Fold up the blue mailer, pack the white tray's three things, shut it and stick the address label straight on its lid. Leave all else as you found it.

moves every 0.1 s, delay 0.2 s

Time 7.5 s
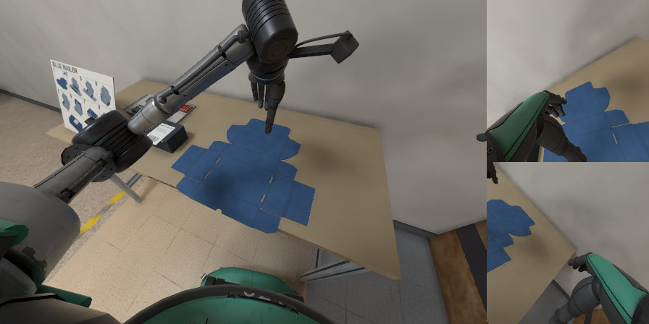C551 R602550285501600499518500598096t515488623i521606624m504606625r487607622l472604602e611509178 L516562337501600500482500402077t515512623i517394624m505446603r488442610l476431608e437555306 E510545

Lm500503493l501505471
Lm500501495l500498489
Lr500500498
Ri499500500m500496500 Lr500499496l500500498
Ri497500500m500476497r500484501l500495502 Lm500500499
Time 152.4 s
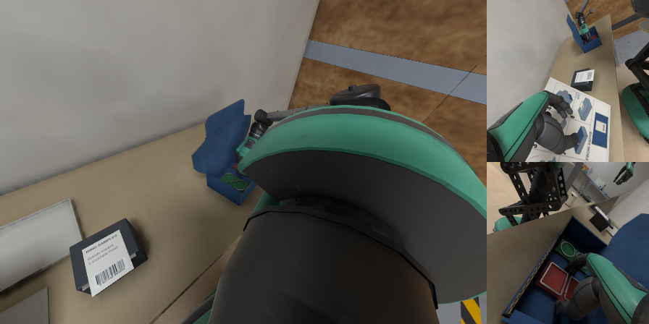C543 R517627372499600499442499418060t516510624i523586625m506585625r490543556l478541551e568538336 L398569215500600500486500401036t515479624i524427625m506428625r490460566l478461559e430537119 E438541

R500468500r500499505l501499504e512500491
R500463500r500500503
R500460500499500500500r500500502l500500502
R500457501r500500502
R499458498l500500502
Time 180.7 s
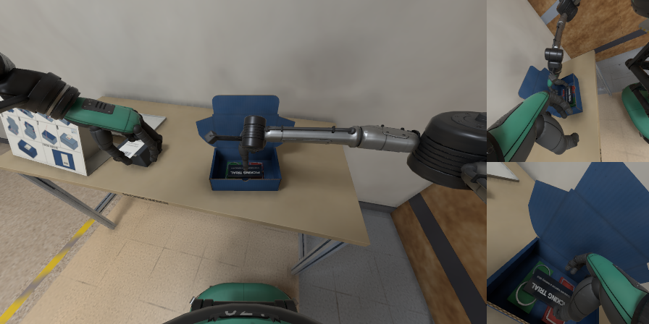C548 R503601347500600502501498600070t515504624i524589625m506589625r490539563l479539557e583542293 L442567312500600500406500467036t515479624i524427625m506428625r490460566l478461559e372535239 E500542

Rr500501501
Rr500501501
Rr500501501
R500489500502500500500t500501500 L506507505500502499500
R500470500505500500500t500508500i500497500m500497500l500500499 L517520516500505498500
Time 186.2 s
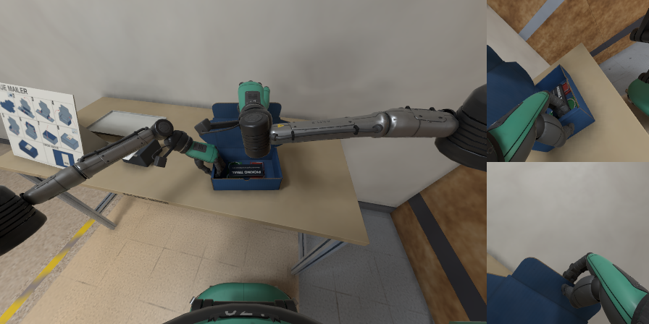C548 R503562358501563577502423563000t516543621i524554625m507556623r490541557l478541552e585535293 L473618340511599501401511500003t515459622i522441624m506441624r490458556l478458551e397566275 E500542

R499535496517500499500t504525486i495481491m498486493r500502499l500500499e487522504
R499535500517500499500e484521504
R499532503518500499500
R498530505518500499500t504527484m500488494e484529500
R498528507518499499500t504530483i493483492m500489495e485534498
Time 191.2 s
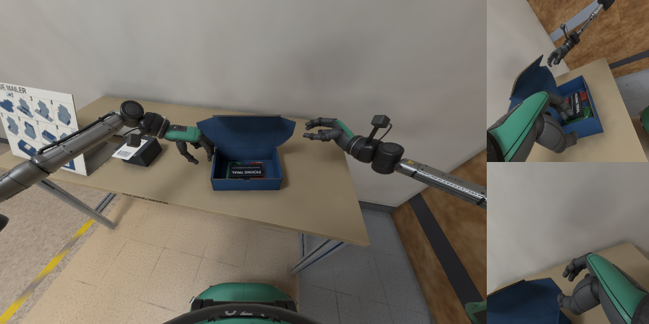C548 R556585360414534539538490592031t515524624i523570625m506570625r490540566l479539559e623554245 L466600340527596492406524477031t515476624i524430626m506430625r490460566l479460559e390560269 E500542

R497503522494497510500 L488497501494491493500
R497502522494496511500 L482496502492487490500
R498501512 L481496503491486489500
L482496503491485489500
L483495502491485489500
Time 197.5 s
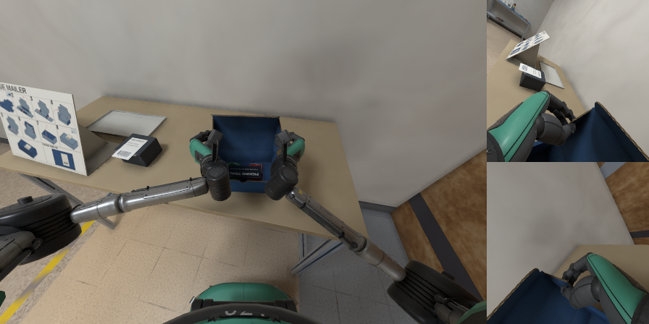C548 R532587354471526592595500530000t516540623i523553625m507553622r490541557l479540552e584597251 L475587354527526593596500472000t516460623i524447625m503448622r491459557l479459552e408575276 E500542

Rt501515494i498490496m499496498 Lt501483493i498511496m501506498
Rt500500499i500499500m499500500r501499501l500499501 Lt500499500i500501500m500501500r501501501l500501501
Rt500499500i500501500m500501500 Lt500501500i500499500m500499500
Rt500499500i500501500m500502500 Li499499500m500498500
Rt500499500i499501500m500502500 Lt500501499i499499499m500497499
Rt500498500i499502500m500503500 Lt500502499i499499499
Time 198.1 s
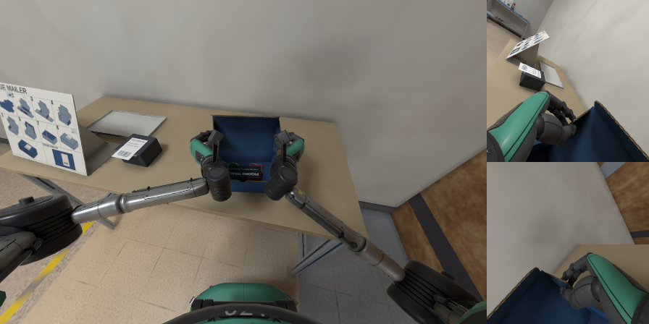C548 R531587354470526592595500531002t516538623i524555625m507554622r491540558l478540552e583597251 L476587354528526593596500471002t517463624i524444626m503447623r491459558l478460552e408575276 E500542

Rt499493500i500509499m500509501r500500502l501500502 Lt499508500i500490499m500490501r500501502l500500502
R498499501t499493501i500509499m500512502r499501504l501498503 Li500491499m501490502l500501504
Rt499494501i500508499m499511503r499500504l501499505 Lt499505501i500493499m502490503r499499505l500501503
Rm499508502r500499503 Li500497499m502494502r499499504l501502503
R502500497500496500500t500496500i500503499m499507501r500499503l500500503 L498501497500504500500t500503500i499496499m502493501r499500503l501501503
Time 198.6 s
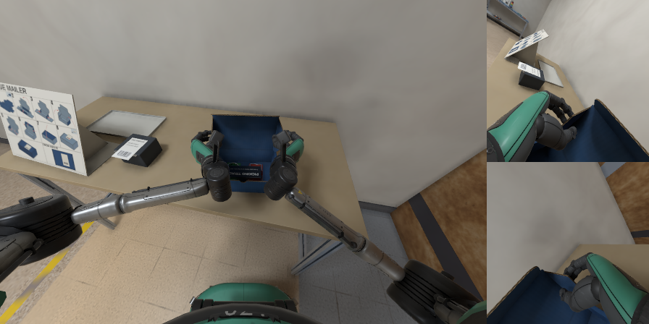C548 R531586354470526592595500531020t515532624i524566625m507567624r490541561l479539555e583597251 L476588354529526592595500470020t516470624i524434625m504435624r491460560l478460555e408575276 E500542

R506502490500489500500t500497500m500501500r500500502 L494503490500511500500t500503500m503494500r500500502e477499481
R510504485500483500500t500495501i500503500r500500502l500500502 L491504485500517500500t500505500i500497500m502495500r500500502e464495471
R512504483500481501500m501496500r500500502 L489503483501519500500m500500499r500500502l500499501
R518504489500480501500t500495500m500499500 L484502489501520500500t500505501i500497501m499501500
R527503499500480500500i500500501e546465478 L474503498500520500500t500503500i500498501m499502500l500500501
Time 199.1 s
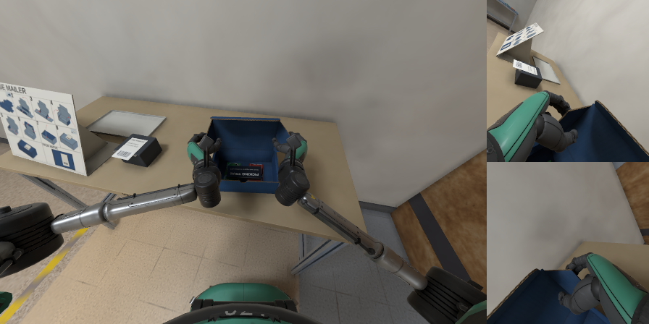C548 R532588350455526586589500547032t515526624i524572625m506572625r490540565l479539559e597592244 L474589350543526586589500455033t515474624i523427624m507426626r490460565l479462558e396573267 E500542

R536502509500480500500t500495500i500501501m500503500e540464479 L465502508500520500500t500504500m500499500l500500501
R541501515500481500500e532466482 L459500514500520500500
R540499521500481500500t500495500i500504500m500505500e525466493 L459498520500520500500t500505500i500498500m500495500
R535498527500480500500 L463497526500520500500
R528497531500482500500t500497500i500504500m500504500 L470497530500518501500t500505500i500496500m500495500
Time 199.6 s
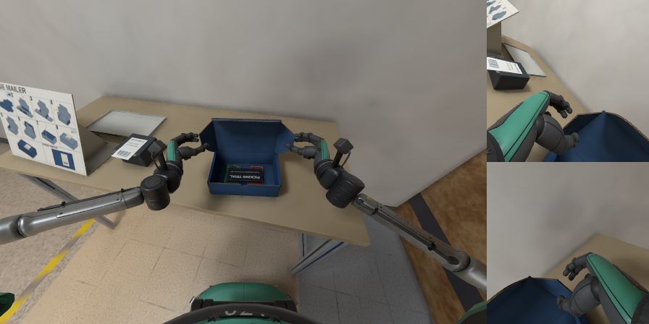C548 R546589351429526565568500574040t515519625i524574626m506574626r490540566l479539560e615575235 L460590351570525567569500428040t515480624i523425625m507426625r490460566l478461560e378556252 E500542

R521498530500485500500t501496500i500504500m500504500 L477499530500515501500t500504500
R515499528500487500500 L483498528500513500500i500497500
R512498523500490500500t500498500 L487499522500510500500t500502500
R508498513501495499500 L492500511
L497500503
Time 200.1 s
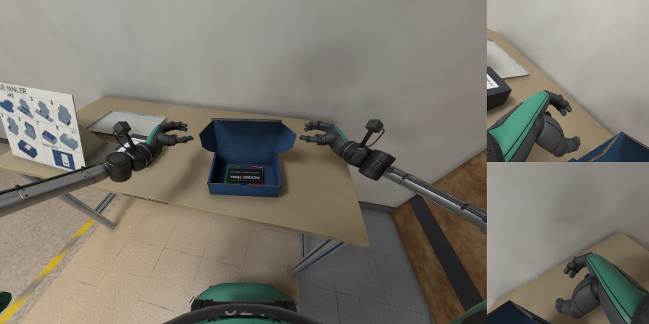C548 R557588364413525543544501590051t515514624i524580626m506580626r490540566l479539560e620560247 L449589364586525544546500411051t515486624i524420625m507420625r490460566l478461560e378555251 E500542

R500500499 L500499499500500500500
R500499500500500500500
hold
hold
hold
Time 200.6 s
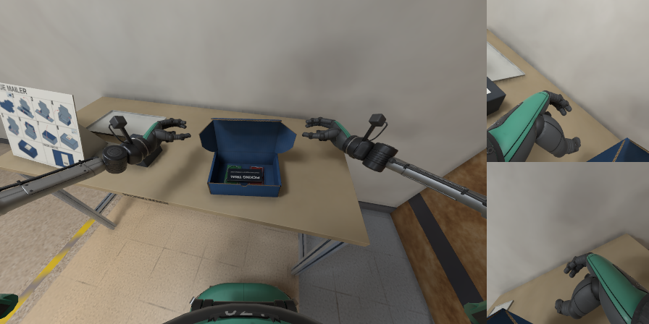C548 R558588367412526540542500591052t515513624i524580626m506580626r490540566l479539560e620559249 L448589365587526542543500410052t515487624i524420625m507420625r490460566l478461560e378556252 E500542

hold
hold
R499499499
hold
hold
hold
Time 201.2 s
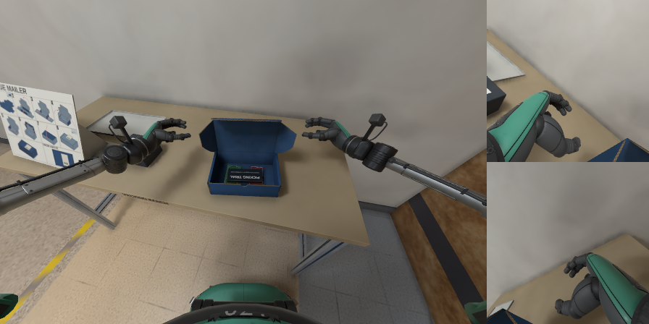C548 R558588366412526540542500591052t515513624i524580626m506580626r490540566l479539560e620559248 L448589365587526542543500410052t515487624i524420625m507420625r490460566l478461560e378556252 E500542

R493500499500498501500t500501500i500499500m500499500 L508499503501505499500
R486501499501497502500 L515500505501510499500
R481501499502496502500t500501500i500498500 L518502506501513498500
R481501499502496502500i500499500 L516501506502513498500
R482500498502496502500t500505500i500498500m500497500l500500499 L516501505502512498500
R482500497502496502500t500507499i500497499m500496499r500501499 L517499504502512498500t500502500i500498500m500497500
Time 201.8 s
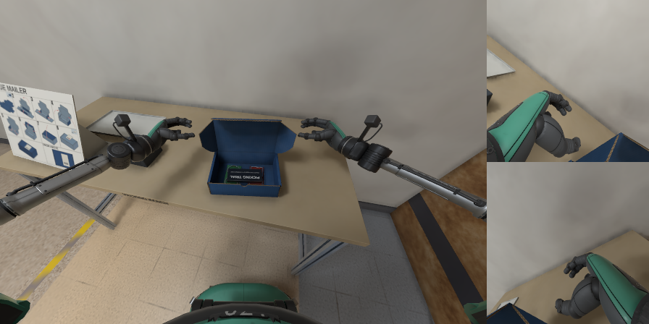C548 R553588366410523537538499593050t515514624i524579626m506579626r490540566l479539560e618562250 L454589367592523530531501405052t515487624i524420625m507420625r490460566l478461560e385569253 E500542

R483500493502496502500t500504499i500498499m500498499 L518499500501510498500
R484500489501497501500t500498500i500501500m500502500 L518500496501508499500
R486500489500495500500t500491501i500506501m500507501r500500501l500500501 L516500495501510500500
R488500493500491500500t500495501i500503501m500503501 L514500496501513500500i500501500m500501500
R489499497500486500500t500495500i500503500m500503500 L513499497500516500500
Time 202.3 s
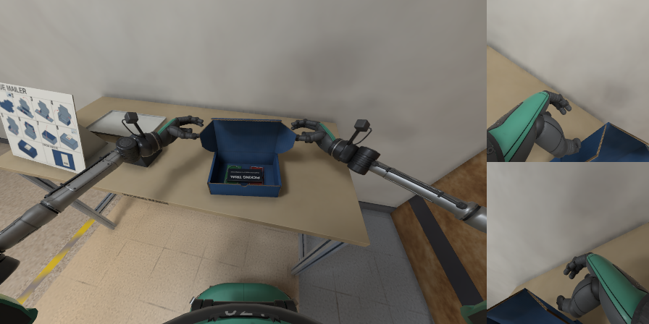C548 R544588363407520532532498595045t515518624i524578625m506578625r490541565l479539559e617565250 L463590366597520513513502401056t515488624i524418625m507417625r490460566l478461560e392577257 E500542

R488500498500483499500m500501500 L513500498500518501500t500499500
R487499499500481499500t500496500 L513500498500519501500
R487500499500480499500i500499500m500499500 L513500498500518501500
R486500499500480499500t501498500i500499500 L514500497500517500500t501495500i500503500m500503500r500500499l500500499
R485500499500480499500t501500500 L514499498500516500500t501490499i500505500m500505499r500500497l501500497
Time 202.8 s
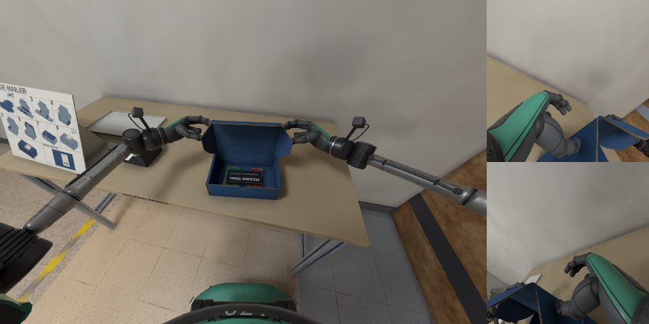C548 R537588360402520506506497600055t514512624i524582625m506582626r490540566l478539560e615557261 L469590364597521484484503401054t515488624i524419625m507418625r490460566l478461560e401578267 E500542

R484499499500481499500t501506500i500498500m500498500r500500499l501500499 L513499497500513501500t501483498i499509499m499508498
R485499499500484499500t501511499i500496500m500495499r500500497l501500497 L512499497500509501500t501485498i499508499m499508499r500500497l501499497
R487499498500490500500t501520497i499491499m500491498 L511500496t500505501i500499500m500500501r500500502l500500502
R486500497500496500500t502525496i499490498m500490497r500500497l501500497 L511500497t501507502i501498501m500499502r500500503
R486500497t503531493i499487498m500488497r500500497l501500497 L512500497t501507502r500500502l500500502
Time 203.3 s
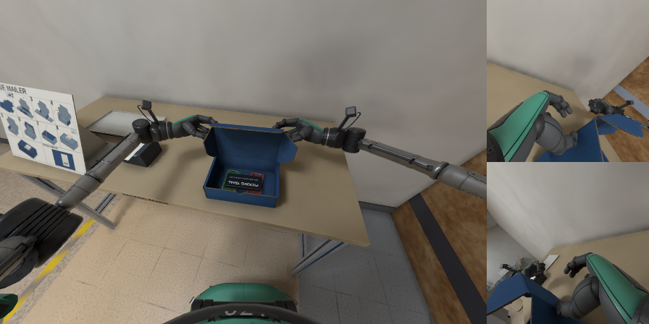C548 R532588359406522475474498597050t514513624i524578625m506577625r490540564l479539558e607556272 L475590362590522463462502408031t514474623i523428625m506427624r490460562l479460556e408576275 E500542

R485500498500502500500t503523496i500492499m500492499r500500497 L513501497t502501500i500502500m500502500r500500501l500500501
R484501498500503501500t503514498i500497500m500497501r500500497l500500498 L515502497500498500500t503493500
R482501498500504501500t502493503i501506502m500506503r500500505l499500505 L516503497500496500500t504484500i500503500m500503499r500500499l500500499
R491500500501505500500r500500504l500500504 L508501499500493500500t502488499i500502500r500499498
R495499500501506500500t500491503i501502501m500502502r499500505l500500504 L503499499500493499500t501491499i500504499m500504499r500500497l500500498
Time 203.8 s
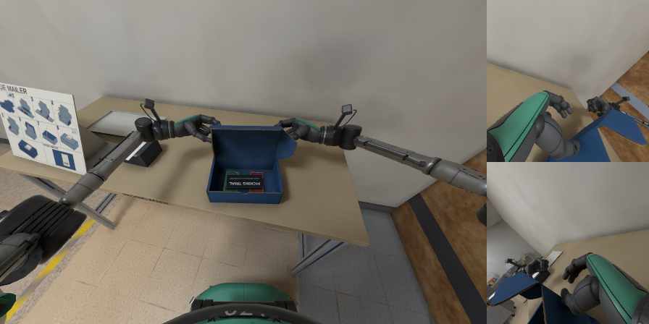C548 R527589358406521474473498596013t516537621i523565624m506565623r491540560l479539554e607557272 L479590361590522463461502408042t514484624i523427625m506427625r490460566l479461559e408577275 E500542

R496499500500506500500t500497501 L503499500500493499500t501492499i500505499m500505499r500499498l500499498
R497500500500507500500t500503500i500498500m500498500 L503500500500493500500t501493499i500505499m500505499r500499498l501499498
R498500501500507500500t500504499 L503500501500493500500t501493498i500505499m500505499r500499498l501499498
R498500501500507500500t501510498i499497499m500496498r500501499l500501499 L502500501500493500500t500493498i500505499m500505499r500500498
R498499501500507500500t500501500i500498500m500498500r500501500l500501500 L502499501500493499500t500493499i499505500m500505500l500500499
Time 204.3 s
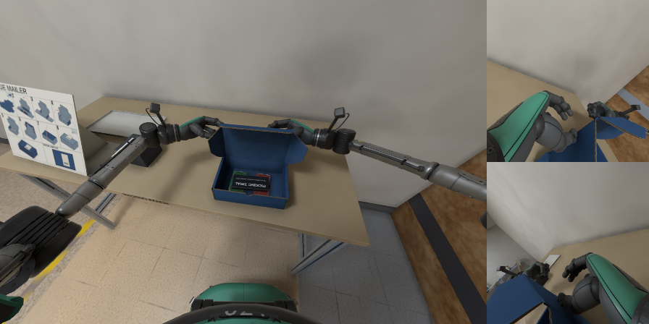C548 R524588358404522484483498598027t515526624i524568625m506569625r490540566l479539559e609557269 L481590361594522473472502404020t516469623i523433624m506433624r490459562l479460556e405579270 E500542

R498499501500507500500t500501501i500496500m500496500r500500501 L502499500500493500500t499507503i500497502m500498502r500501505l500501504
R498500501500507501500t500500501m500497501 L502500501500494500500t499505503i501500502m500501502
R498500502500507501500t500503500i500496500m500496500l501499500 L502500501500495500500t499502502i501502501m500502501
R498500502500506500500t500504500i500496500m500495500 L502500501500495499500t500497501i500505500m500504500
R498500502500505500500i500496500 L501500501500495500500t500497499i500503499m500501499
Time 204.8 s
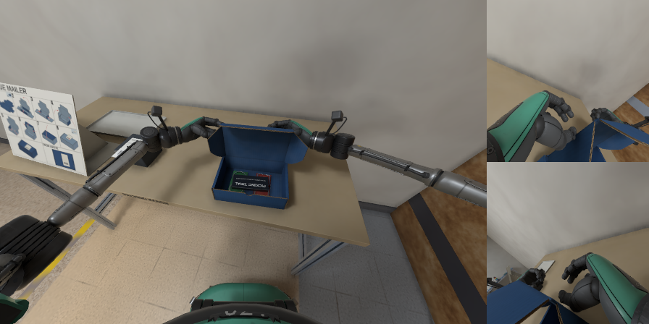C548 R523588360402521495495498600018t515531624i524564625m506564625r490540566l478540559e610559267 L482589363596521484483502401017t515469624i524436626m506437625r490460565l479461559e403580267 E500542

Rt500503499i500499499m500498499r500500499 Lt501487496i499507498m500506498r500500498l500500499
Rt501512496i499495498m500494497r500500497l500501498 Lt502479492i498511496m500510496r500500497l500500497
Rt500501500i500500501m500499500r500501500l500501500 Lt500503501i500498501m500498501r500500501l500500501
Rt500507498i500497500m500497499r500501499l500500499 Lt500500501i500500501m500499500r500500501l500500501
Rt499495502i501502501m500501502r500500501l500500501 Lt499509503i501498501m500498502r500500502l500500502
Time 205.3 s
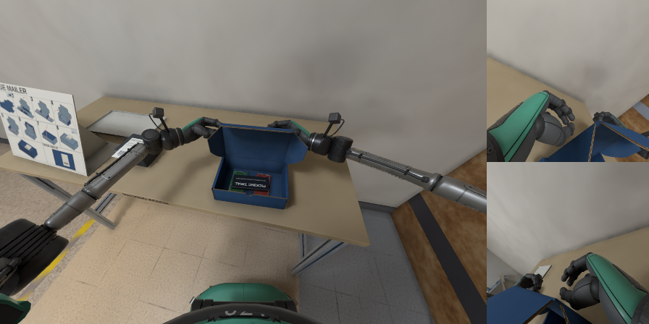C548 R522588361402521501500498600002t516540622i523558624m506557623r490540565l479539558e610560266 L482590363597521489488502401000t516454620i523445623m506446623r490460564l479461557e402580266 E500542

Rt499499501i500496500m500498501 Lt500501502i501503501m500502502
Rt500499502i500497501m500497501 Li501503501m500502502
Rt500502501i500496500m500496500 Lt500497501i500505500m500504500
Rt500503500i500495500m500495500 Lt500496500i499505499m500506499
Rt500504499m500499499 Lt501487495i498508497m500507497r500500499l501500499
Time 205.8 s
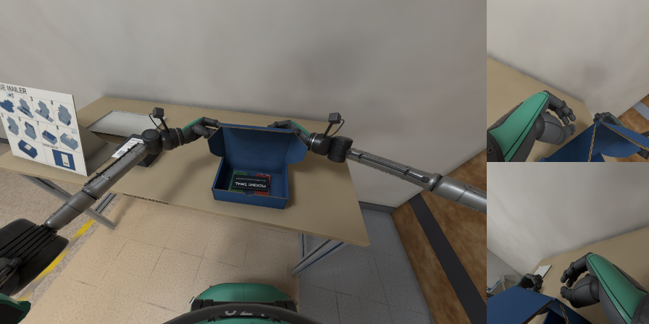C548 R522588361402521501500498600001t515539624i524556626m506554625r490540566l478539559e610560266 L482590363597521489488502401001t515461624i524445626m506444626r490460566l478461560e402580266 E500542

Rt502516494i498491497m499493496r500500498l501500499 Lt503474487i496513494m499512493r500500497l501500497
Rt504529486i496486493m499487492r500500497l501500497 Lt504471485i496515493m499513492
Rt504530484i496485492m499485492r500500497 Lt503481492i498511496m499508496r500500497l501500497
Rt503520490i498489495m501491495r500500497l501500497 Lt502491496i501506498m501503499r500500497l501500498
Rt502509496i500493497m502498499r500500497 Lt501501500i501502500m501499501r500500497l500500498
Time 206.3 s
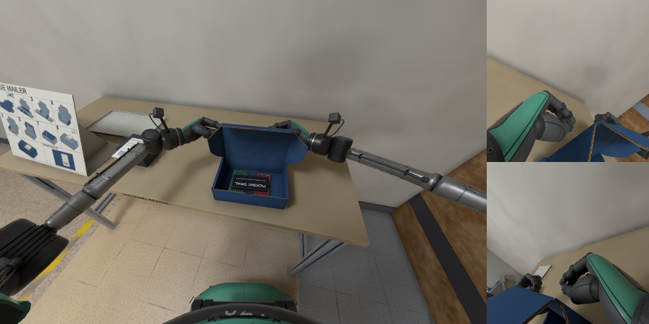C548 R522588361402521501500498600000t514547622i522551625m504548623r490540564l479540557e610560266 L482590363597521489488502401000t514454623i522449625m504450623r490460563l479461557e402580266 E500542

Rt500500499i501497499m500501501r500500497l500500498 Lt500501500i500501500m501499501r500500497l500500498
R502500499500501500500t498496500i499500500m499504502 L497500501501501500500m500499500e498497501
R511500498t498495501i500501500m499504502r500501500 L480499503504503503500t500501499i500499499m500498500r499500500l501500500
R521499498500502500500t498492501i500503500m500507502r500500502l500500503 L461499505508506506500t500503500i501496500m500497500r499500503l500500502
R528499498t498489502i501506501m500509502r500501505 L453499502511509507500t500510501i501489501m500492501r500501504l500500505
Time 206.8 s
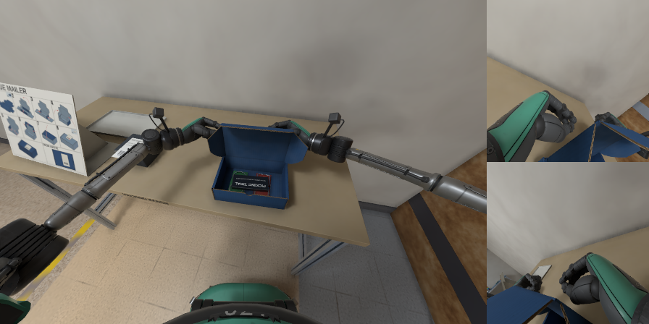C548 R523588360402521501501498600000t516545622i524553626m505549624r490540560l479540554e611560265 L482590363597521488487503401000t515457623i524449626m506448625r491460559l479461554e401579266 E500542

R528499496500502500500t499492501i500505500 L458500497512510507500t500506501i500494501m500495501r500500502
R529500496500502500500t500494501i499505500m501505500r500501503l500500502 L470500493512510508500t500507501i499494500m500494501r500500502l500500503
R528500496501503500500m501503500r500500502 L482500491513511509500t500503500i499498499m500498500r500500502
R529500497t500497500i500503500m500504500l500500502 L489500489513512510500t500504500i499497499m501497499r500500502
R528500497500502500500t500497500i500503500m500503500 L491501487514512510500
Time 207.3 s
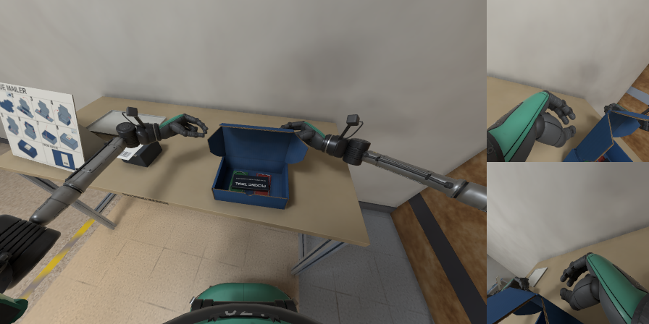C548 R537588359402521505504498600011t514534624i524560626m506559626r490541565l478540558e616557258 L462590362591537480471519406011t515466624i524440626m506440626r490461564l479461559e400576267 E500542

R527499497500502500500m500503500 L491502485514511510500t500503500i500497500m500497500r500499501
R524500496500503500500t501497501i499502500m501502500 L492502484513511509500t501503500i500497500m500497500
R522500495500503501500t501497501i500503500m500503500 L492502483513511509500m500497500
R520499495500503501500 L493501483513512509500t500503500i500497500m500497500
R514499496500504500500t500497500i500504500m500504500 L494502483513512510500e491493496
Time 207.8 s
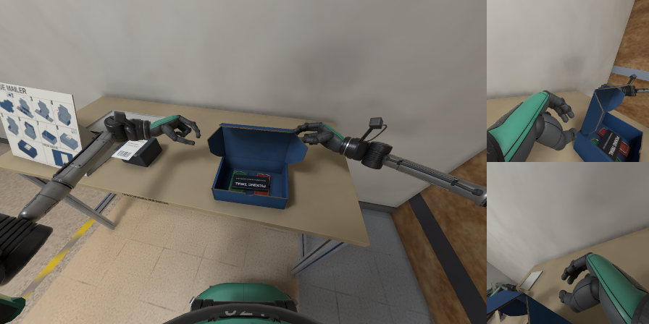C548 R550588357403521510509497600019t515529624i524564626m506564626r490541566l478540559e620555252 L457592355578557474450533420020t515471624i524436625m506436625r490460566l479461559e397574267 E500542

R508500497500505500500t500499500i500501500m500501500 L496502483514511510500t500502500i500498500m500498500e490493495
R503501497500505500500t500496500i500504500m500504500 L498503483514511509500
R503499498501505500500t500498500i500501500m500501500 L500503482513511509500t500502500i500498500m500498500
R503499497501505500500t500495500i500505500m500505500 L502504482513512509500i500499500
R504500497500505500500t500499500i500501500m500501500 L503504482513512510500t500502500i500499500m500498500
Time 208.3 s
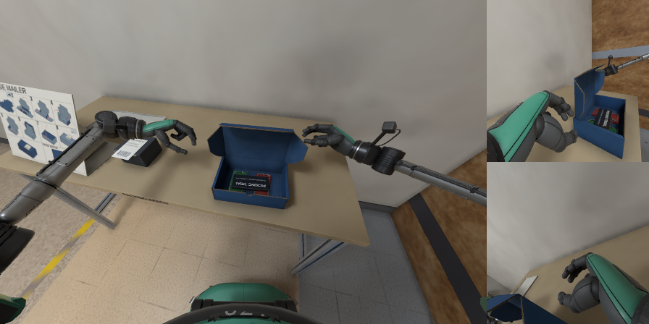C548 R555588356404521517516497599028t515526625i524569626m506569626r490541566l478540559e622555248 L455594347562574476430540441025t515473624i524433625m506433625r490460566l479461559e393572264 E500542

R504499497500505501500t500495500i500505500m500505500 L506505482513511510500i500499500
R504499497501505501500t500498500i500501500m500501500 L508505482513511510500
R503500497501506500500t500494500i500505500m500506500 L509506481513511509500t500501500i500499500
R503500497500506500500t500499500i500501500m500501500 L509505481513512509500t500502500i500499500m500499500
R503499497500505500500t500494500i500506500m500506500 L510505482514511509500i500499500
